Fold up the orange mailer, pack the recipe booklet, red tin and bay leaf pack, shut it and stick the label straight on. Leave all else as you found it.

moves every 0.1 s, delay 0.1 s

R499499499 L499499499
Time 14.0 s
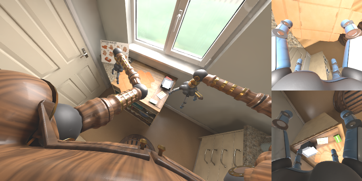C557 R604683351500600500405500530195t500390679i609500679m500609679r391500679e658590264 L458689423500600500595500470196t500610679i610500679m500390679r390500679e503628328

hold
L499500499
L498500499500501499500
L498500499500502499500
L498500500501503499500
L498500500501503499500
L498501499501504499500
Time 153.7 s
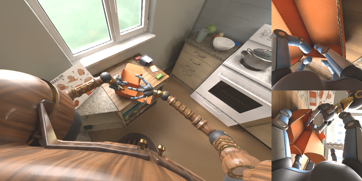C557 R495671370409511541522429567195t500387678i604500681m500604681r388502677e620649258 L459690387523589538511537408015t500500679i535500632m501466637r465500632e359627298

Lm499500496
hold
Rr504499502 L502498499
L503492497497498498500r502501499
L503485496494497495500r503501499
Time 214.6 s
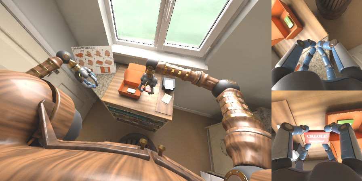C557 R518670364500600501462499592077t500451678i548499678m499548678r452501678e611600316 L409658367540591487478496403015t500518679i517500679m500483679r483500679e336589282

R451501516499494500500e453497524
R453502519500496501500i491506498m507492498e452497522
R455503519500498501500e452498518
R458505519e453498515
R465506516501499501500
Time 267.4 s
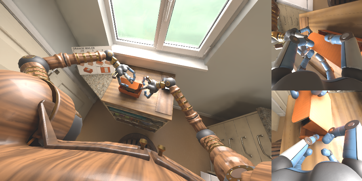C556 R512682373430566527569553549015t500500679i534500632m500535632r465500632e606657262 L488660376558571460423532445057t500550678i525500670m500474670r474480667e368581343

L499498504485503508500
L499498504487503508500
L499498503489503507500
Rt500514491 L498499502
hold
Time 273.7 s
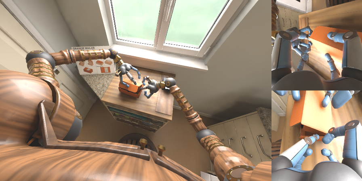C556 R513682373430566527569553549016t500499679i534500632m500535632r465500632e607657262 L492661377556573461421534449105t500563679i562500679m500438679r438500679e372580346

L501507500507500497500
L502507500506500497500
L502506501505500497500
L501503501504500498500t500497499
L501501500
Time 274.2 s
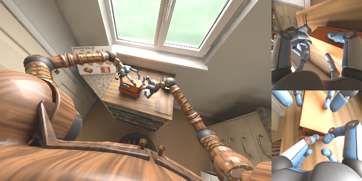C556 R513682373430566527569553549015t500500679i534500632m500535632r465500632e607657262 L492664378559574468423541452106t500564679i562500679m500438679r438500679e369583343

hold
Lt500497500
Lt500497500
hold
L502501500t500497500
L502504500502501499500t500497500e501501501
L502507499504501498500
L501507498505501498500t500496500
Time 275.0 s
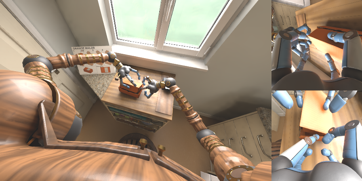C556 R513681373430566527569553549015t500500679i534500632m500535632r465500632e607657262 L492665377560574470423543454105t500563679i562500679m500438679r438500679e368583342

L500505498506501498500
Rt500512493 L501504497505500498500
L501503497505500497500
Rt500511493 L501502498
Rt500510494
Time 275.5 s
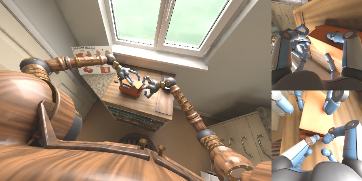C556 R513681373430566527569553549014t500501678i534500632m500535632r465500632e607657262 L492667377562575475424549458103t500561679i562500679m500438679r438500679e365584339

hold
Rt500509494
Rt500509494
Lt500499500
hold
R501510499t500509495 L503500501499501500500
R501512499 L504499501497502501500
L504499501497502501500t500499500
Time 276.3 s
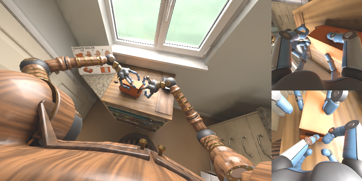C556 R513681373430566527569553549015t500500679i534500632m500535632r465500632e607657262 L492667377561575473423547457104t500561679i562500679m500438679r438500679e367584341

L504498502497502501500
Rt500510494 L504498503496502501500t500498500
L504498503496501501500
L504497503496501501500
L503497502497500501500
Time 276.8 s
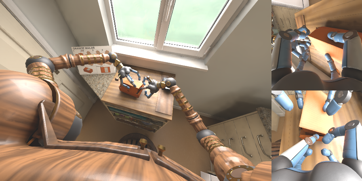C556 R513682373430565528569553549016t500499680i534500632m500535632r465500632e607657262 L493666378558574466420542456105t500563679i562500679m500438679r438500679e371584345

L503498501498500501500t500496499
hold
L502500500
hold
Lt500496500
hold
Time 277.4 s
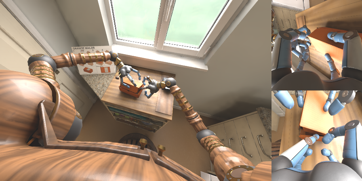C556 R513681373430565528569553549016t500499679i534500632m500535632r465500632e607657262 L493665378556574464420539455105t500562679i562500679m500438679r438499679e372583346

Li497500500m500503500r503501500
L501501500501500499500t500494500i496500500m500504500r505501500
L501502501502500498500t500491499i488500498m500513498r512501498
L501503501t500482496i476500494m500524494r524500494
L502503502502500499500t500479494i472500491m500528491r528500491e500500500
Rt500509494 Lt500487496i487500496m500513496r514500496
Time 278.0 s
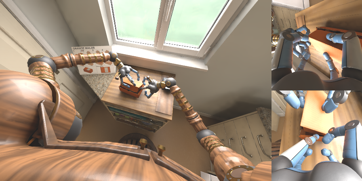C556 R513681373430565528569553549016t500499679i534500632m500535632r465500632e607657262 L493666379557574466420541456072t500551677i540500674m500460674r459499674e371584345

L503501500t500490498i496500500m500504500r505501500
Lt500496501i506500504m500494504r494502504
Lt500498502i508500505m500492504r491502505
Rt500510494 Lt500500502i508500504m500492504r489502505
Lt500500501i507500503m500493503r490502504
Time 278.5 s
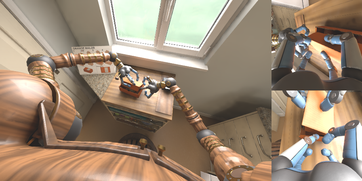C556 R513682373429565528569553549016t500499679i534500632m500535632r465500632e607657262 L493666379557575466420541456072t500550678i542500677m500458677r461498675e371583345

Lt500499500i506500501m500494501r491502502
R499512498499500498500t500511494 Lt500499500i505500501m500495501r493502502
L502502498502501498500t500499500r493502502
L501504496505501497500i503500501m500497501
L500506495506500496500m500498500
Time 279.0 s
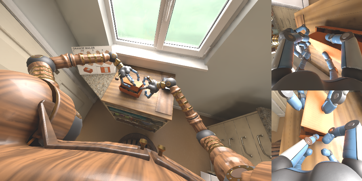C556 R513682373429565528569554549016t500499679i534500632m500535632r465500632e606657261 L492667378558575468421544458083t500554679i549500678m500452679r453499678e370584343

L499507495507499496500t500498499i502500500
L499507495508500496500m500499500r496501501
L499507495508500496500m500499500
L500507495507500496500
L500507496507500496500i501500500e492507489
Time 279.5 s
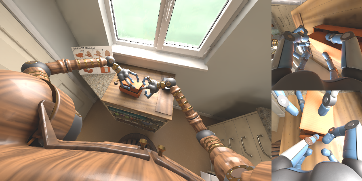C556 R513682373429565528569554549016t500499679i534500632m500535632r465500632e607657261 L492670376564574478424555465085t500555679i550500679m500450678r451498678e364589336

L500505497505500497500e495504493
Rt500510494 Lt500497500e498502497
hold
hold
hold
L503500500499500500500t500499499i502500500m500498500r497502500
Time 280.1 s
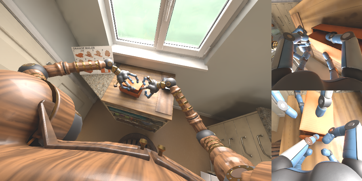C556 R513682373429565528569554549016t500499679i534500632m500535632r465500632e607657261 L491671375566573482426558467086t500555679i551500679m500450678r450498678e362589334

Rt500509494 L504498499498500501500t500503500i506500501m500493501r492502501
L504498498498500501500t500507500i511500501m500488501r488502501
L504498498498500501500t500507500i511500500m500488500r487501501
L504498498497500501500t500505500r489501500
L503497499497500501500r491501500
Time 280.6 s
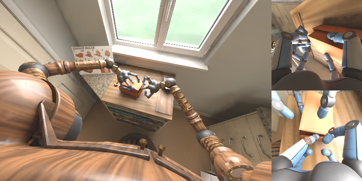C556 R513682373429565528569554549016t500498679i534500632m500535632r465500632e606657261 L492670375564574479425555465106t500564679i561500679m500438679r439499679e363587336

Rt500511493 L502497499496500502500
L502497500494500503500r497501500
L502496501491501504500t500499500r500501500
R500511498t500511493 L502496502489500505500
R500505497499503498500t500512493 L503496502489500505500r502502500
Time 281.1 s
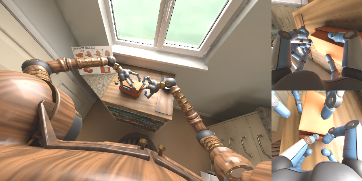C556 R513682373429565528569554549016t500499679i534500632m500535632r465500632e606657261 L493668375560574470422547459109t500564679i564500679m500436679r433499679e368585342

R501498496499506498500e500502496 L503496502489500505500r503502500
R507488493499505498500 L502496501489500505500r503503500
R516478490500504498500 L502497500490501505500
R524471486t500495503 L502498499
R529469483501499499500t500491506 L501500497498500501500r501503500e506498505
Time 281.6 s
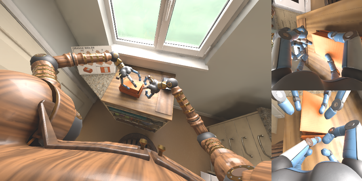C557 R517675369433567533573553543004t500510672i534500632m500535632r465500632e608658255 L493666375553573456418531452108t500564679i564500679m500436679r437500679e375583347

R528473479506495499500t500491506 L499504496
R523480476510491498500e516497479 L498508495r500502501
R520484476512489498500t500498501e515496478 L499509495
R519485477513488498500 L499509495502500499500r497502501
R516487479511489498500 L499509496503500499500
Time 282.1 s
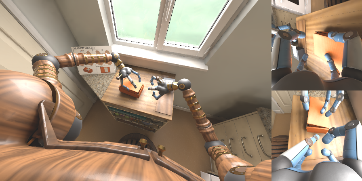C557 R530663358431563535569542559014t500500679i534500632m500535632r465500632e615657242 L492669374553573457418531452108t500564679i564500679m500436679r439500679e374585346

R513490483508491498500 L499509496502500499500r496502501
R508494490505495499500 L500506497r495502501
hold
L501498499r495502500
L501495499
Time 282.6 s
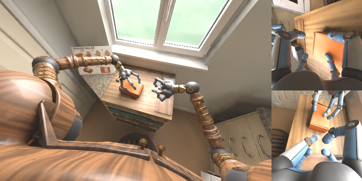C557 R534659353429561535563533570015t500500679i534500632m500535632r465500632e617657238 L492672373554573459419534453108t500564679i564500679m500436679r438500679e373586345

L501493499r495502500
L500492498r500499500
Lr502498500
hold
hold
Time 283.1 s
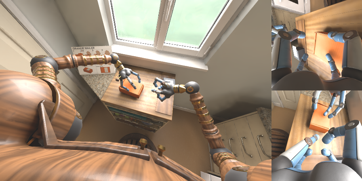C557 R534659353429561535563533570015t500500679i534500632m500535632r465500632e617657238 L492670373554573458419533452108t500564679i564500679m500436679r435500679e373585345

hold
hold
hold
L500498498
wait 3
Rt500494502i501500504m500501504r499500504
Rt500468510i512500525m500511525r489500525
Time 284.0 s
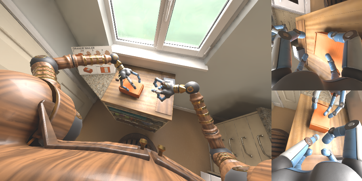C557 R534659353429561535563533570015t500500679i534500632m500535632r465500632e617657238 L492669373554573458419533452108t500564679i564500679m500436679r435500679e372585345

Rt500429511i540500544m500540544r460500544
Rt500414503i560500541m500560541r440500541
Rt500422490i558499522m500558522r442500522
Rm500536505
Ri521500499m500520499r480500499
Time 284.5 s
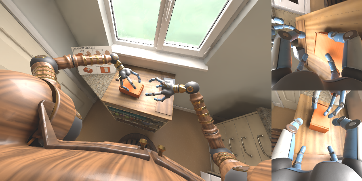C557 R534659353429561535563533570174t500402684i596500680m500596680r404500681e617657238 L492669373554573458419533452108t500564679i564500679m500436679r435500679e372585345

Rt500494497i510500499r490500499
Rt500497499
hold
Rt500500501
R501499498500500499500t500512501i495500500m500495500r506500500 L499493499t500494500i494500500m500505500r506500500
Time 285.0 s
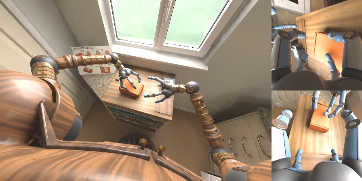C557 R534659353429561535563533570195t500389679i610500679m500610679r390500679e617657238 L492669373554573458419533452108t500564679i564500679m500436679r435500679e372585345

R503499498501501498500t500513500i489500500m500489500r512500500 L496482500501500500500t500488500i489500500m500511500r511500500e496487500
R504499499503502497500i489500499m500489499 L486479505504500500500t500487500i488500500m500512500r512500500
R505499499503502497500t500507499i490500499m500489499r510500499 L473485511507500500500t500487500i488500500m500512500r513500500
R507499499504503496500t500505500i489500500m500489500r510500500 L463492514509499501500t500487500i488500500m500512500r513500500e479490482
R508499499504504495500t500505500i488500500m500488500r511500500 L459497516510499501500t500487500i488500500m500512500r513500500e479489481
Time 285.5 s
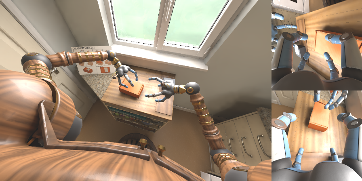C557 R536659353433563539566528569171t500404679i596500679m500595679r404500679e617657236 L483662377554576464419537455080t500548679i550500679m500449679r449500679e364578339

R508498498505504494500t500505500i488500500m500487500r511500500 L459499516511500501500t500487500i488500500m500512500r513500500e480492480
R509498499505504494500t500507500i488500500m500488500r511500500 L460500516510500501500t500487500i488500500m500512500r513500500e481496479
R509498499505504494500t500508500i488500500m500488500r511500500 L461500516510499501500t500487500i488500500m500512500r513500500e482496479
R510499499505505494500t500508500i488500500m500488500r511500500 L460500517511499501500t500487500i487500500m500512500r514500500e483495479
R509499498505505493500t500508500i488500500m500488500r511500500 L464500515510500501500t500488499i487500499m500513499r514500499e486496482
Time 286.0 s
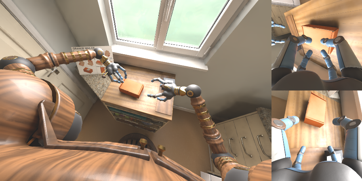C557 R541659354444566550574514566143t500414679i578500679m500577679r421500679e618657231 L461663387554582480419544462042t500528680i533500679m500466679r468500680e353575327

R509499499505505493500t500509500i488500500m500488500r511500500 L470499511508500501500t500493499i487500499m500513499r509500499e490498486
R509499499505504494500t500509500i488500500m500488500r512500500 L481500507505499501500t500496500i494500500m500508500r507500499
R510498499505504494500t500510500i488500500m500488500r512500500 L492499503t500499500i495500500m500505500r504500500
R510499499505505493500t500510500i488500500m500488500r512500500 Lt500499499i498500499m500501499r502500499
R510499499506505493500t500511500i488500500m500488500r512500500 Lt500495498i493500497m500506497r507500497
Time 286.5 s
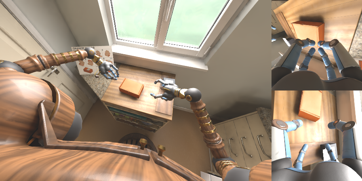C557 R547658354456567560580498560112t500428679i560500679m500560679r438500679e617658227 L450663393553584489419547466019t500518679i520500679m500480679r481500679e350574322

R509499499506504494500t500512500i488500500m500488500r513500500 Lt500500501i498500500m500502500r501500500
R509499498505504494500t500512500i488500500m500488500r513500500 Lt500501501
R508499498505505494500t500512500i488500500m500488500r513500500
R509499499505505494500t500513500i488500500m500488500r513500500
R509499499505504493500t500513500i488500500m500488500r513500500
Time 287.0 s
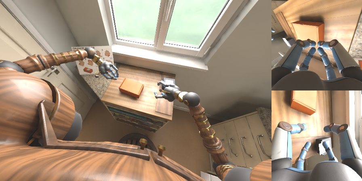C557 R552658355470565570584483552076t500446679i543500679m500542679r456500679e616659222 L450663393553584489419547466016t500518679i518500679m500482679r482500679e350574322

R510499499505504493500t500513500i488500500m500488500r513500500
R509499499505505494500t500513500i488500500m500489500r513500500
R509499499505505494500t500513500i494500500m500494500r507500500
R509499499506505494500t500513499i495500499m500496499r505500499
R509499499506504494500t500503498i493500497m500493497r507500497
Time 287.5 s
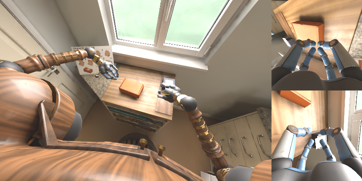C557 R557658355484561578585468542041t500467679i528500679m500528679r472500680e615659217 L450663393553584489419547465017t500518679i518500679m500482679r482500679e350574322

R509499499505504493500t500507496i485500493m500485493r515500493
R509499499505505493500t500503500i500500501m500500501r500501500
R509499499505505494500t500505499i497500498m500497498r504500498e503498497
R509499499505505494500t500508497i492500495m500492495r509500495e513493500
R510500500506504494500t500499502i505500502m500505502r495500502e512493500
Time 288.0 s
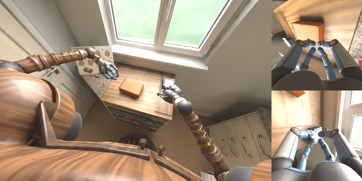C557 R562657356498554584583454532026t500475677i520500676m500520676r480500676e617658215 L450663393553584489419547465017t500518679i518500679m500482679r482500679e350574322

R510502500506504494500t500498502i502500502m500502502r497500502e504498497
R511505500505505494500t500501500i499500500m500499500r501500500e503498497
R511508501505504494500t500499501i505500502m500505502r495500502e509493500
R512512502504504494500e511492500
R513516503504503495500e509493500
